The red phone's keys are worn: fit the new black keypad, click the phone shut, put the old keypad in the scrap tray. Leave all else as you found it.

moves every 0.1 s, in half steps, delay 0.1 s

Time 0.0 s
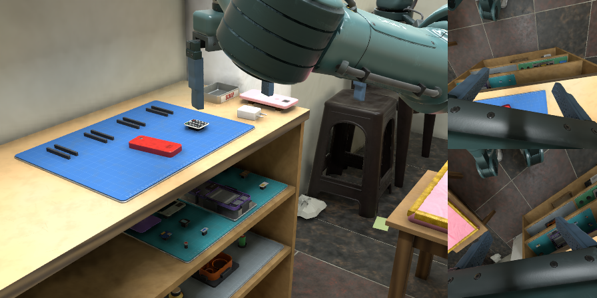C524 R575578490500600500414500448110e639531530 L504561432501600501414501448110e511519358

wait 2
L501502502502498499500
L499508503502496496500
L501512504505494494500e494520499
L503516508507492493500e492530498
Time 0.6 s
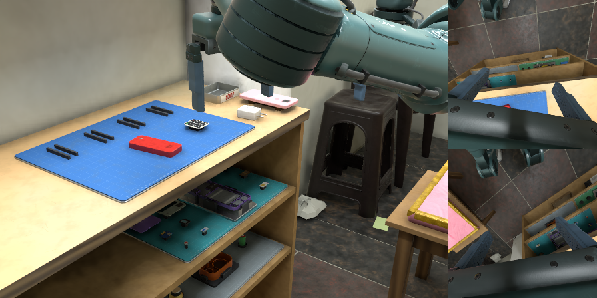C524 R575578490500600500414500448110e639531530 L504562433503600503416504446110e511521358

L505520514508492490500e488536501
L508526519510492486500e488540503
L510528525510490486500e486544505
L514528531510490483500e482550512
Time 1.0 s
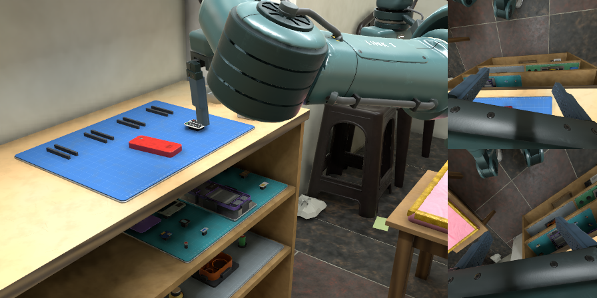C524 R575579490500600500414500448110e639531530 L505567437512599510421516441110e508530358

L519530538510492483500e479552519
L524530546509492484500e479548526
L532528553508494483500e477546537
Re502498499 L536524560505498482500e474544547
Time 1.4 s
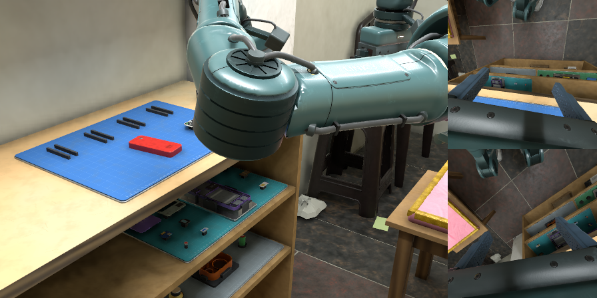C524 R575578490500600500414500448110e639531530 L511574447525595517427530438110e503541365

L541522564504500485500e472538555
L546516568504502488500e474526561
L551512567500504490500e475516570
L552508566497506495500e477506576
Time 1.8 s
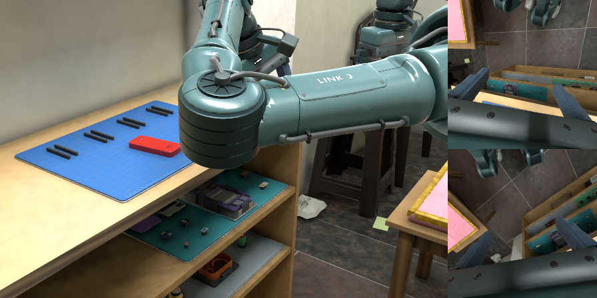C524 R575578490500600500414500448110e639531530 L521577461534592518430538440110e498547379

L553506560494506499500e480494574
L553504556495506503500e485482573
L548504549493506507500e489472576
Re500502500 L542502544491504511500e494462572
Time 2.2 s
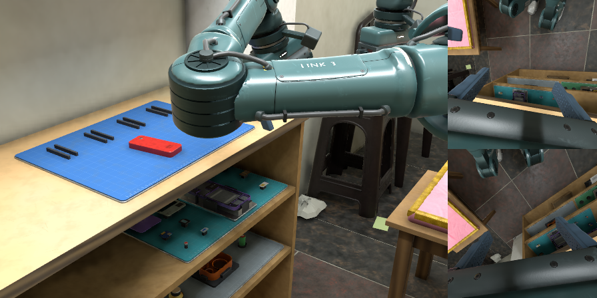C524 R575579490500600500414500448110e639531530 L533579473533594511426533441110e495544396

L535502537492502513500e500456563
L529502531492502517500e503450558
L521500524492500520500e507448553
L514500520494498519500e510448544
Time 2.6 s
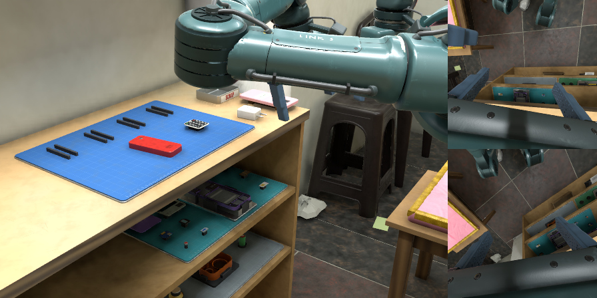C524 R575578490500600500414500448110e639531530 L539579480520598505422519440110e496533410

L506500515494498519500e512450535
L499500513495498518500e514456531
L497498509496498515500e513460523
L495498506497496514500e512468518
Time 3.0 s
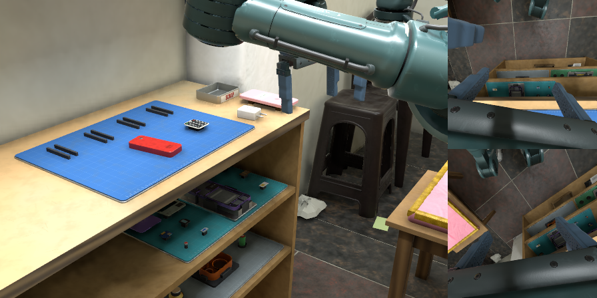C524 R575578490500600500414500448110e639532530 L540579483507600501421506438110e499523417

L495498503498496511500e511476517
L497500502498498508500
hold
L500500500
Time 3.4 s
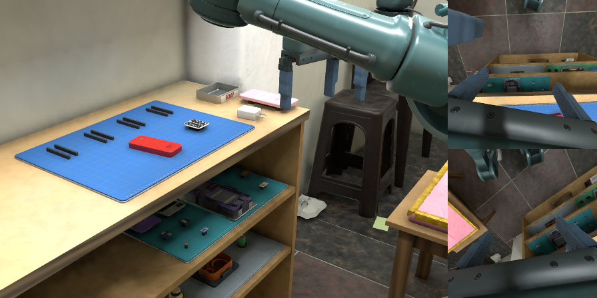C524 R575578490500600500414500448110e639531530 L539579484500600500423500437110e500519419

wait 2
B501500501
B507504510
B517509524
B528516539
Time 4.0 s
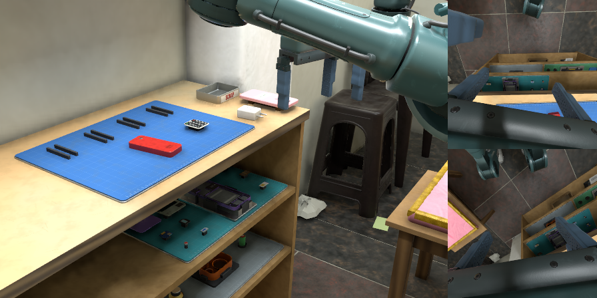C524 R570578490500600500416500446110e632531532 L534578483500600500425500434110e497519417

B538521552
B544526562
B547528567
B548528569
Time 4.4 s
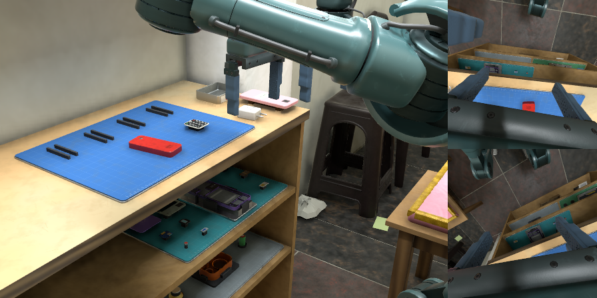C524 R538578488500600500427500431110e592531541 L505579474500600500438500422110e480519403

B545526565
B541524558
B533519547
B524514535
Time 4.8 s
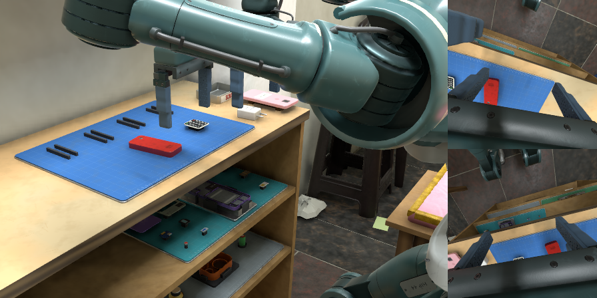C524 R508579480500600500441500419110e552531542 L478579461500600500453501412110e467520386

B513507519
hold
hold
hold
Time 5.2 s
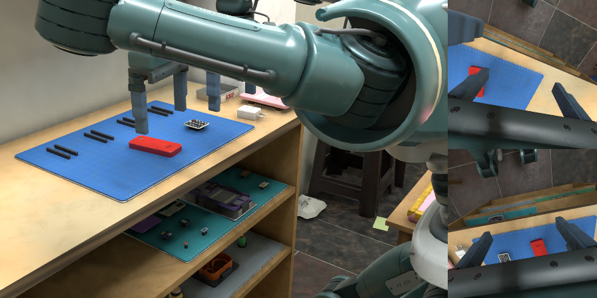C524 R504578478500600500444500417110e545531541 L474579458500600500456500410110e465520383

hold
hold
hold
R501508526501512504460 L495506521500500500460
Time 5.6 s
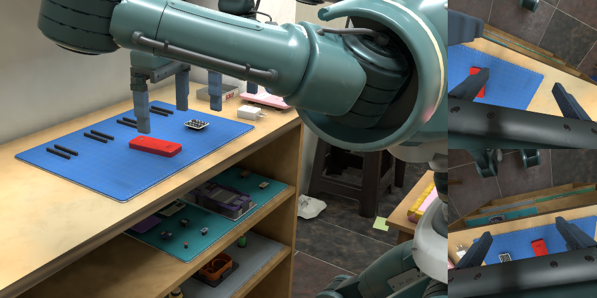C524 R504578478500600500444500417110e545531541 L474579458500600500456500410110e465520383

R501516555501528512460 L486514543500500500460
R503524585501540516460 L479520568500500500460
R502526603502548521500 L473522581500500500462
R503530611503554522500 L469526586
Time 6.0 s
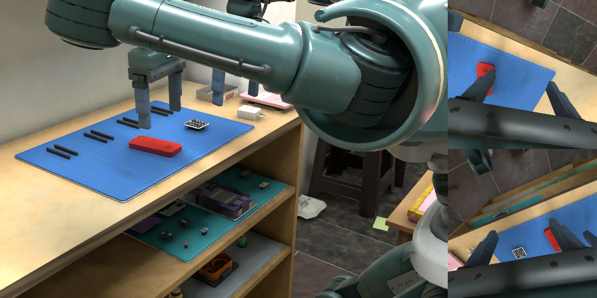C524 R504583495488599503423493436080e557534553 L469582471501600500456500410079e463521397

R505530613501554523500 L470526588
R505530613501554523500 L472530587501502502500e508512586
R505528610503554522500 L473536581e511518584
R504526606504550519500 L477544569
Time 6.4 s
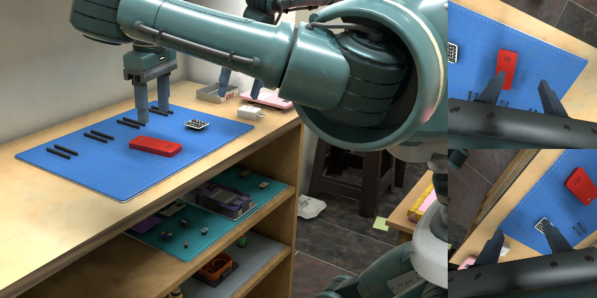C524 R505590520474596512406478473067e576539564 L464589490500600500455500411059e465525416

R505524596502544518500 L481552554501500502500
R505518574501534516500 L488548532
R503512551502524511500 L496538512
R500506524501512504500 L499520503
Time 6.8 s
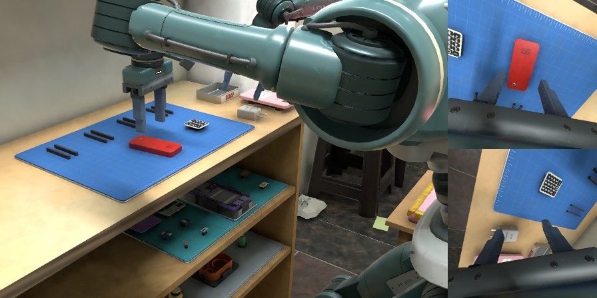C524 R507594537468592521405468498067e588542567 L461599499500600500455500411059e467532425

R498502508501504502500 L497508499
hold
hold
L504522499
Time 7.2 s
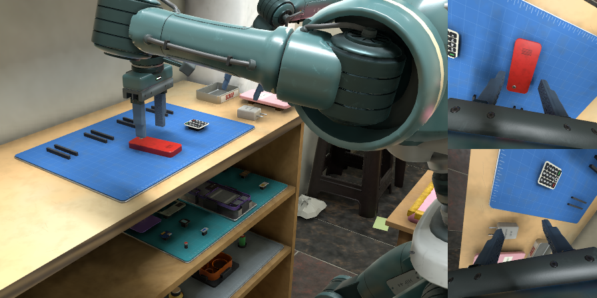C524 R506594538468592522406467499067e588543567 L461600499500600500455500411059e467532425

L506542501
L506538501499500498500
L500520500
L500510500
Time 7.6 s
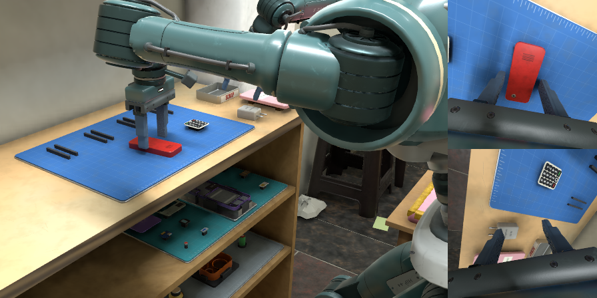C524 R506594538468592522406467499067e588543567 L462607499501600500456500410059e467536425

L500506500500500500460
L502502499500500500460
L502500499500500500460
L502500499500500500460
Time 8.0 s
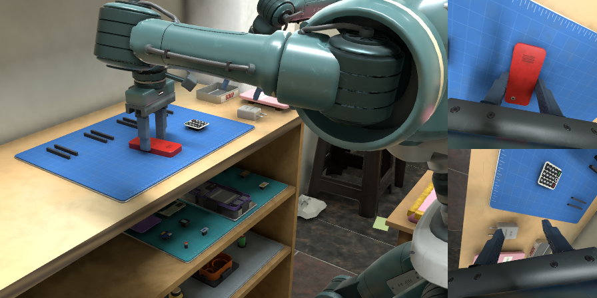C524 R506594538468592522406467499067e588543567 L462608498501600500456500410047e467537425

L500500500500500500490
L500500500500500500490
L500500500500500500490
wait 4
L500484500500490500500e502482499
R498500497496500501500 L500468500500476500500
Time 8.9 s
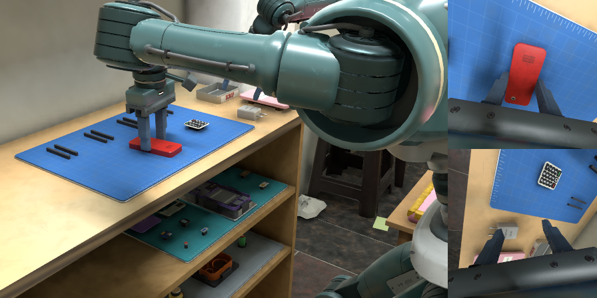C524 R506594538468592522406467499067e588543567 L462608498501600500456500410046e467535425

R488500482479502502500 L500458500501456502500
R475502466460504505500 L499458498500440500500
R460504448439504510500 L498458494500432500500
R450502435424506513500 L500458490500430500500e502468492
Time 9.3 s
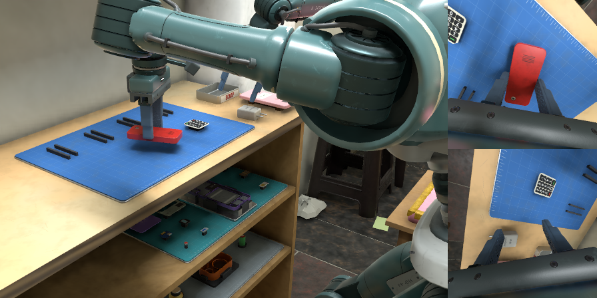C524 R502594533465594502407465508067e589546567 L462599498500600500492500400046e467530424

R444498429417506513500 L501460484500430500500
R443494427415506514500 L500462483500430500500
R443492430417506513500 L500466478500430500500
R445488433415506514500 L501470473500430500500e500470471
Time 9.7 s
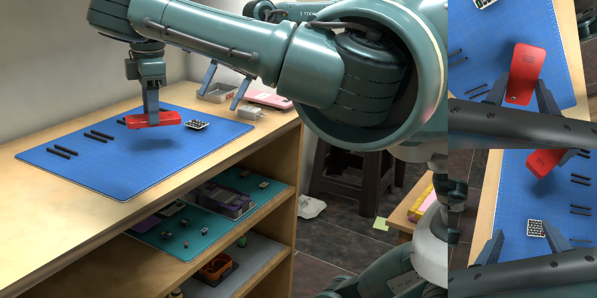C524 R490594517455574451411469534067e587559565 L462590495500600500544500410046e467524420

R444486436415506514500 L500476468500434500500e499472470
R447486440417506513500 L500480468500442500500e499478470
R449486443421506512500 L500484468500462500500
R454488454430506511500 L502490472500482500500
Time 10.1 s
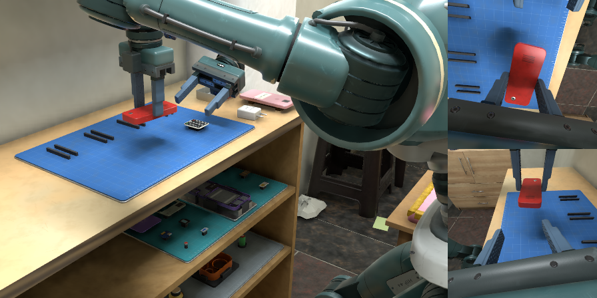C524 R478591504446526420416488553067e582580555 L462585488500600500579500439046e466519413

R462492463454506507500 L500494483
R473498470479502502500
R484498484494500502500 L500498500
hold
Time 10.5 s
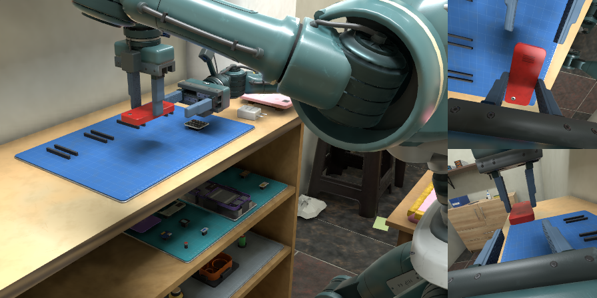C524 R470590496444500417417500556067e577589547 L462584485500600500582500443046e466518411

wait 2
L500500500
hold
R502500499
hold
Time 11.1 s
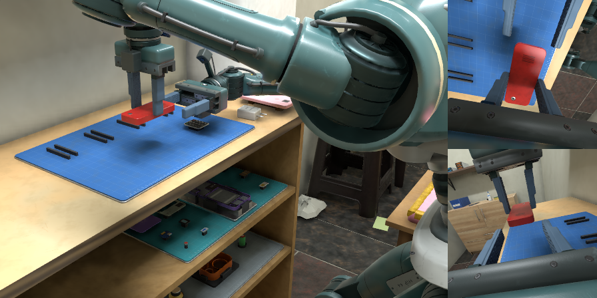C524 R470589496443500418418500557067e577589547 L462584485500600500582500443046e466518411

hold
hold
R494500492 L512500518
R488498482500502500491 L525500536
R485498481 L530500545
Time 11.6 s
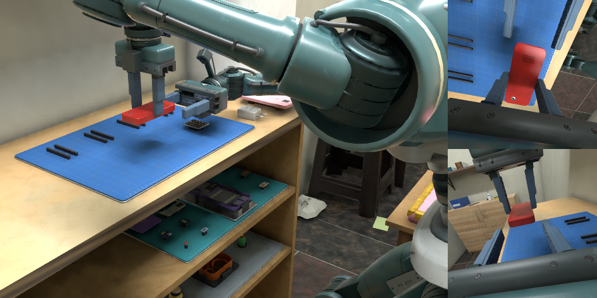C524 R469590495443500418418500557066e576589546 L464584487500600500582500443046e467518414

R487498485 L528500544
R493500490 L521500534
L512500518
L506498508
